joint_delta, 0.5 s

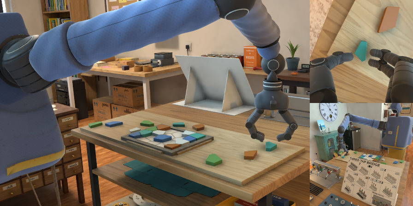R joints 119 52 -132 95 -70 17 1, 774 -488 886, -2 2 -100, -62 79 3, 39, tips 0 -32 159, 15 30 160, -15 30 160. Torso joints 617. Camera -273 -1322 1341, 55 80 -23, 81 -58 -6

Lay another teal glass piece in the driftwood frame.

R499500497499506493481501t500500500i500500500m500500500
